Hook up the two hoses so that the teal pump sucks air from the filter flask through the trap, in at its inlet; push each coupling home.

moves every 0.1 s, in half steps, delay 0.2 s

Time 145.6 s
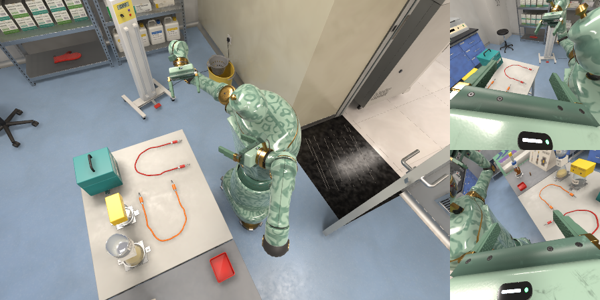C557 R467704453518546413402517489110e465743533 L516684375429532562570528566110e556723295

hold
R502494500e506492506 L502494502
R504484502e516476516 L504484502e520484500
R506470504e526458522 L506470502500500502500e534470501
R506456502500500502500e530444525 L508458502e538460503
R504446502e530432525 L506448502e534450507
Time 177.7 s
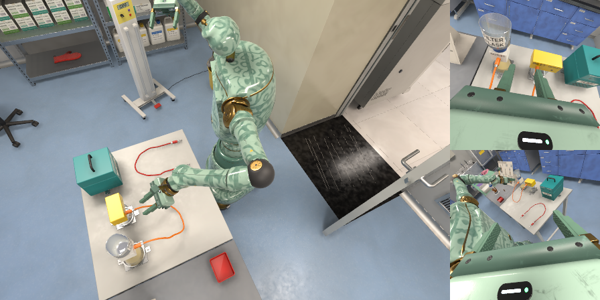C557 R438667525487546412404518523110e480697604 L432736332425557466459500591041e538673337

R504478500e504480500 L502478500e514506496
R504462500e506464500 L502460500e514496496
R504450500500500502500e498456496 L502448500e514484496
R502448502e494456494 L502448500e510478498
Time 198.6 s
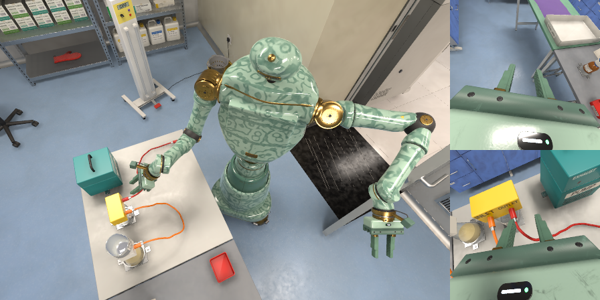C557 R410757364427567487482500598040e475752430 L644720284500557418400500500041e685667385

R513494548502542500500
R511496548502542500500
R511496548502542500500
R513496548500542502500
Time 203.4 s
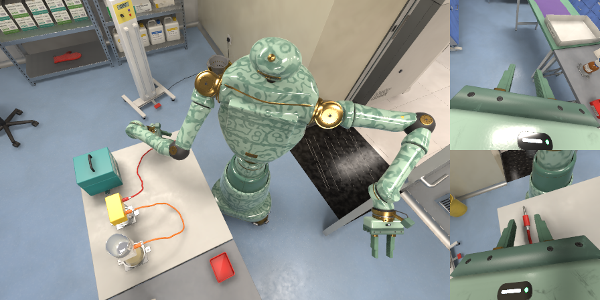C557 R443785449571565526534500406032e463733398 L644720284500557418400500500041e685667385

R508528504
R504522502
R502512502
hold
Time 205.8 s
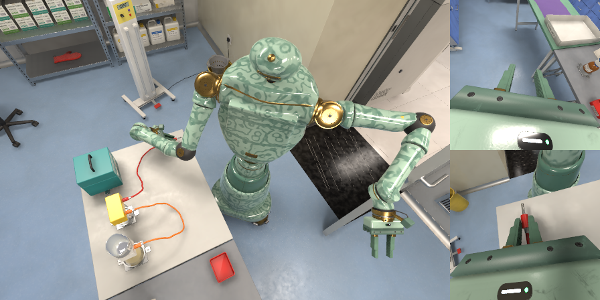C557 R443784450564569535548500412015e471738399 L644720284500557418400500500041e685667385

R484478500496460506500
R484478498494458506500
R482480498494458506500
R482480496494458506500
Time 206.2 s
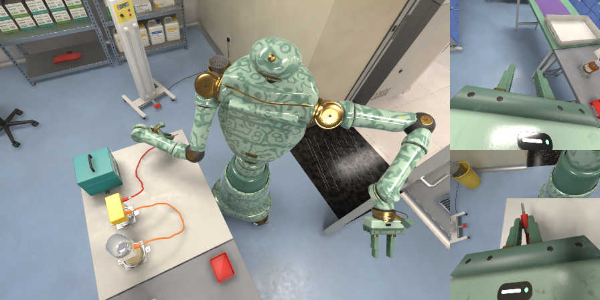C557 R440780450550573547569500428015e481741399 L644720284500557418400500500041e685667385

R480482494494460506500
R478482492494458506500
R476482492494458504500
R478484490494458502500
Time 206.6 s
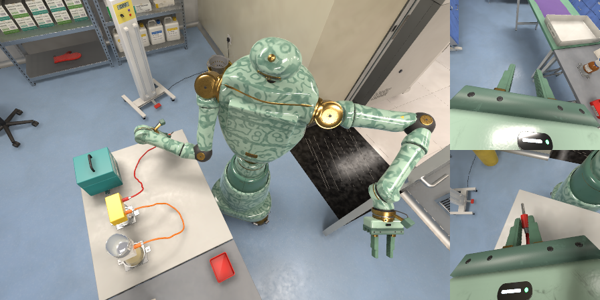C557 R436776448531577556588500452015e489745403 L644720284500557418400500500041e685667385

R476486490494460502500
R476486488494458502500
R474486488494458502500e517516536
R474486486494458502500e511520548
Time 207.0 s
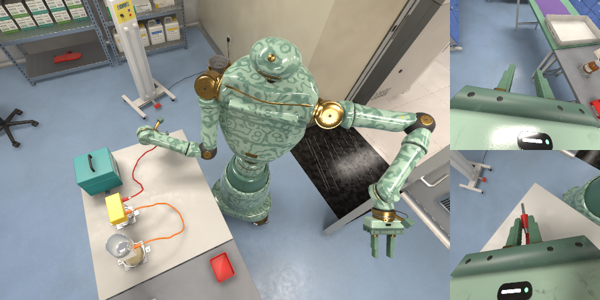C557 R431772446512580559598500481015e494748408 L644720284500557418400500500041e685667385

R474488486496458500500e505522556
R474488486496458500500e501520560
R474490486496458500500e501516550
R474490486496458500500
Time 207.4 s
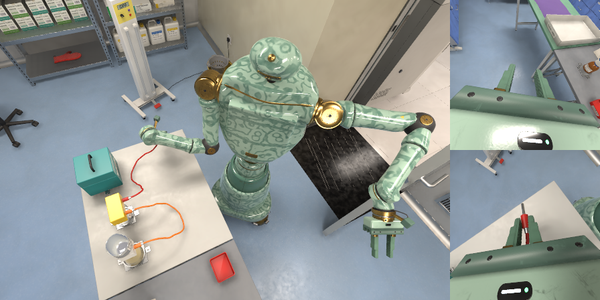C557 R425769442491582557599500516015e495752419 L644720284500557418400500500041e685667385

R474490484498458500500
R472490483500458500500
R472492483500458500500
R474492484500458502500
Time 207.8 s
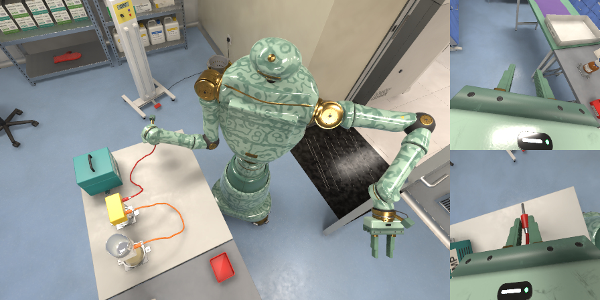C557 R420768439477582552591500541015e495754428 L644720284500557418400500500041e685667385

R474492482502458502500
R472492481502458502500
R472494481502458502500
R474494482502458504500
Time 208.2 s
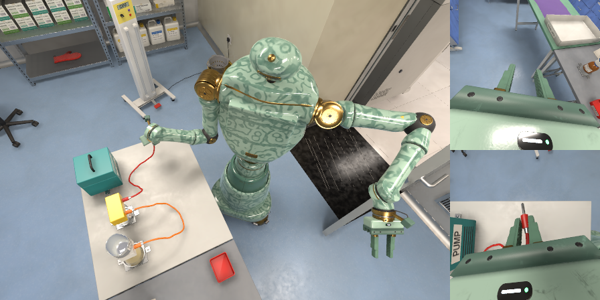C557 R414766435462581543574499567015e493755438 L644720284500557418400500500041e685667385

R474494480502458504500
R474494480502458504500e477492576
R474496480502458506500e472486579
R474496482500458506500
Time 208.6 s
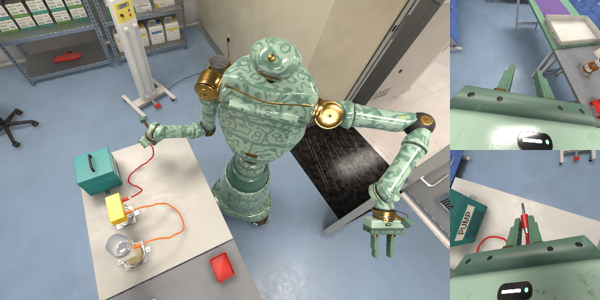C557 R409765431448579531551499586015e489755451 L644720284500557418400500500041e685667385

R474496480500458506500
R474494480500458508500
R476496480500458508500
R476496480500458508500
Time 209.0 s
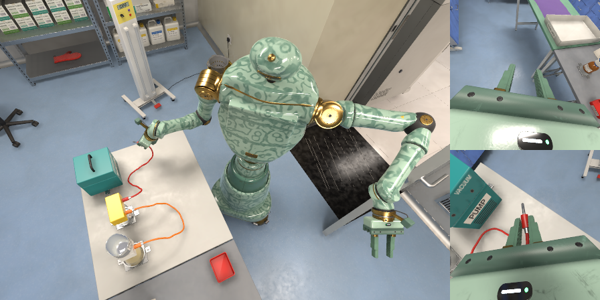C557 R403764427437576515522500597015e483750467 L644720284500557418400500500041e685667385

R476496480500458510500
R474496480498458510500
R476496480498458510500
R476496480496458510500
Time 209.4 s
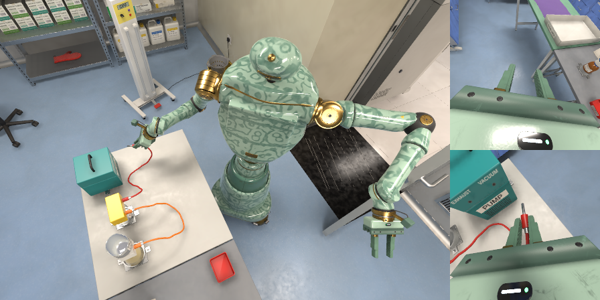C557 R397764422431572492488500599015e476741483 L644720284500557418400500500041e685667385

R476496480496462510500
R474496480496466508500
R470498479498476506500
R464500481498486504500
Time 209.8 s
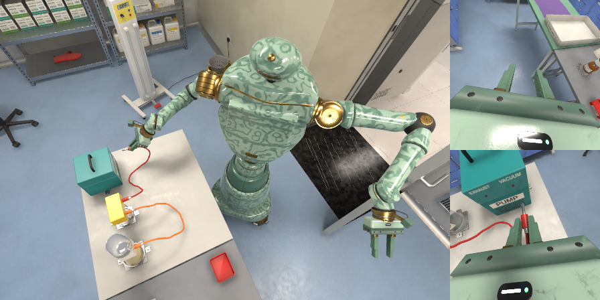C557 R393764418431568474465500594015e470731493 L644720284500557418400500500041e685667385

R472502487
R486500494
hold
hold
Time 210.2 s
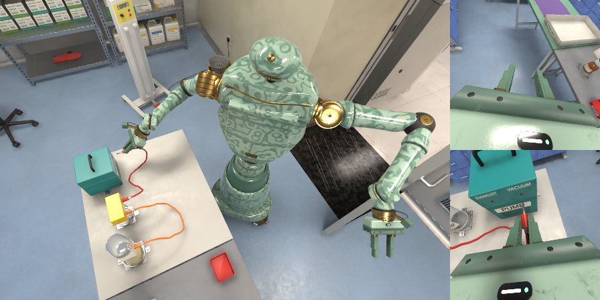C557 R388764415432566469459500591015e465729492 L644720284500557418400500500041e685667385

R498500500e504506496
R486502496
R476504492
R476504490498500502500
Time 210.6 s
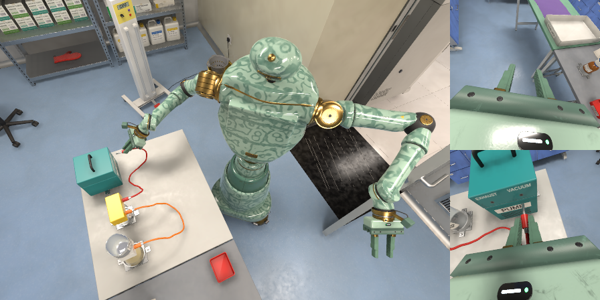C557 R387764415432566469459500591015e464729492 L644720284500557418400500500041e685667385

R480502492
R484498494
R486498492
R486498494
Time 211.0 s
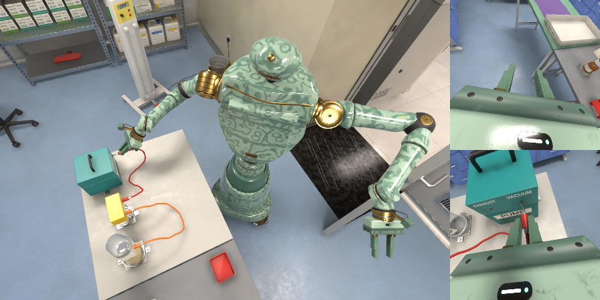C557 R383765413431566469459500591015e461729489 L644720284500557418400500500041e685667385

R488500496
hold
R498500500
hold
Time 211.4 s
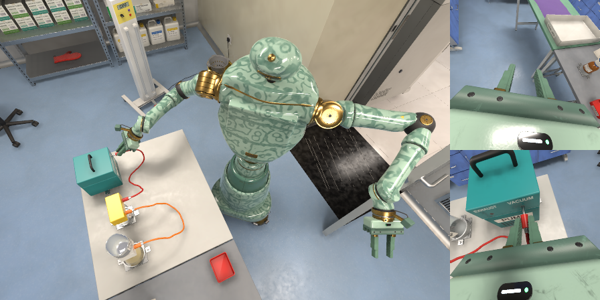C557 R380765412431565469459500591015e459729488 L644720284500557418400500500041e685667385

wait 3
R498500500
hold
hold
R490500498
R484500494
R480500492
R476500490
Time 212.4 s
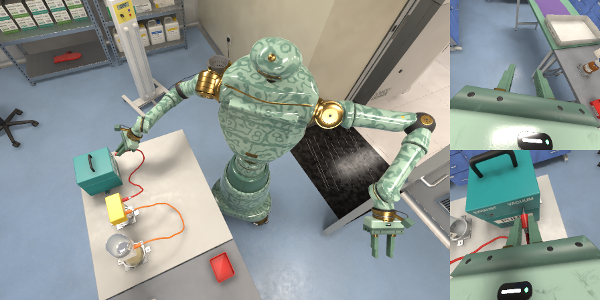C557 R380765411432566469459500591015e458729488 L644720284500557418400500500041e685667385

R480500492
R476500490
R474500490
R472500489
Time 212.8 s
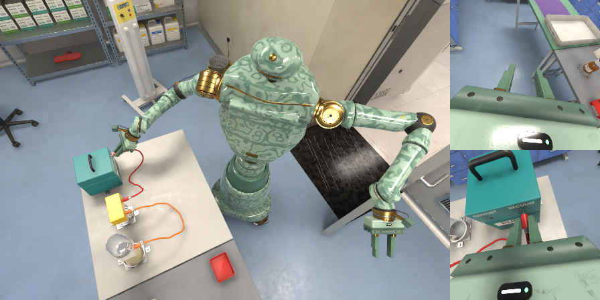C557 R378765410432567469459500591015e455728486 L644720284500557418400500500041e685667385

R476500490
R480500492
hold
R482500494
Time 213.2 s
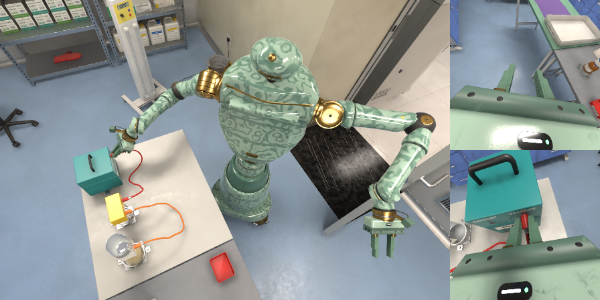C557 R375765409432567469459500591015e454728485 L644720284500557418400500500041e685667385

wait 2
R492500498e508510496
R502500502
R504500502
hold
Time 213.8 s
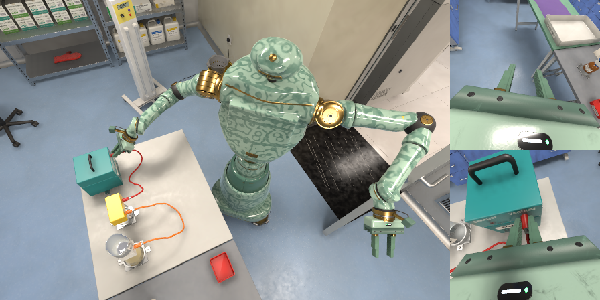C557 R375765409432566469459500591015e455729485 L644720284500557418400500500041e685667385

R502500502
hold
R502500502500500500526
hold
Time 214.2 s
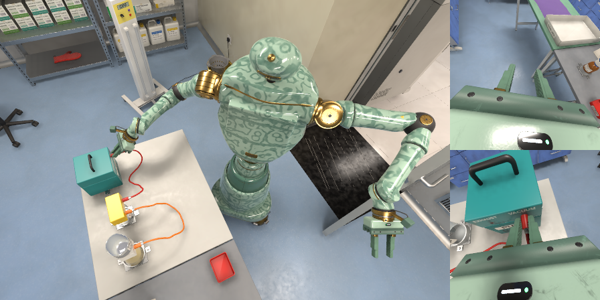C557 R375765409431566469459500591015e455729485 L644720284500557418400500500041e685667385

hold
hold
hold
hold
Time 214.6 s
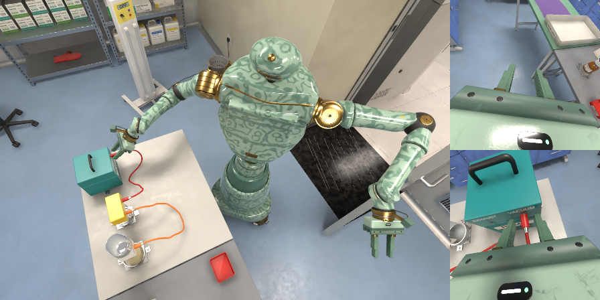C557 R376765410431566469459500591041e456729486 L644720284500557418400500500041e685667385

R510486504
R522470508
R532452515
R540440519
R546432521e517486528
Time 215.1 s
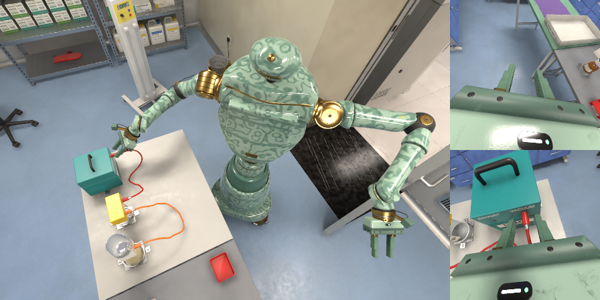C557 R380759411431565469459500591041e457727489 L644720284500557418400500500041e685667385

R548428521e517486526
R544432521e514484524
R540440519e510482520
R530456515e506486514
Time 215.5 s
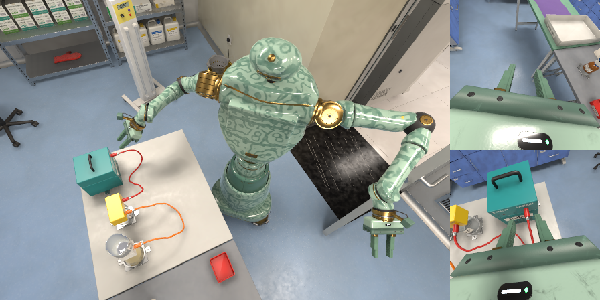C557 R389745416431565469459500591041e461724495 L644720284500557418400500500041e685667385

R520468510e502488508
R510484504e502496504
R504494502e498496498
Re498500498
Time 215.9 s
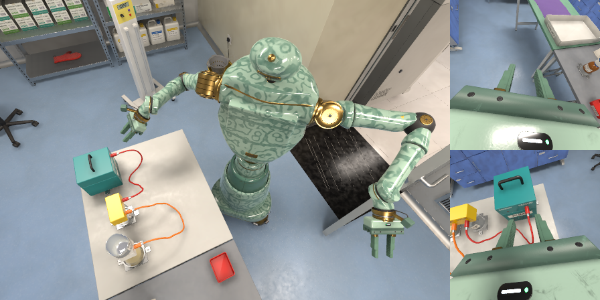C557 R394737418431565469459500591041e462722497 L644720284500557418400500500041e685667385

hold
hold
hold
hold
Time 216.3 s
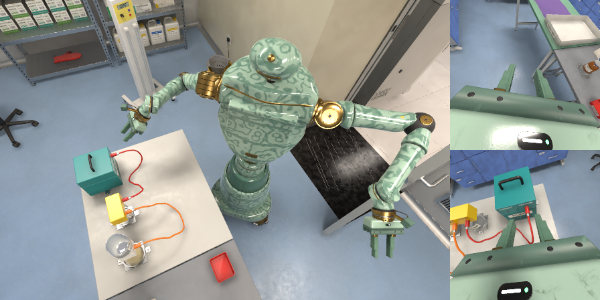C557 R394737418431565469459500591041e462722497 L644720284500557418400500500041e685667385

hold
hold
hold
hold
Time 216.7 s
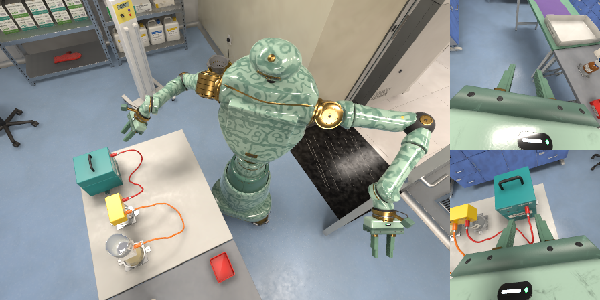C557 R394737418431565469459500591041e462722497 L644720284500557418400500500041e685667385

hold
hold
hold
hold
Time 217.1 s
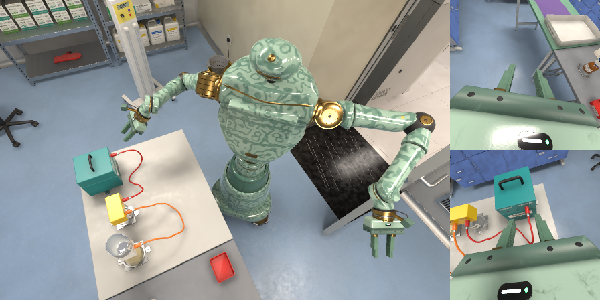C557 R394737418431565469459500591041e462722497 L644720284500557418400500500041e685667385

done
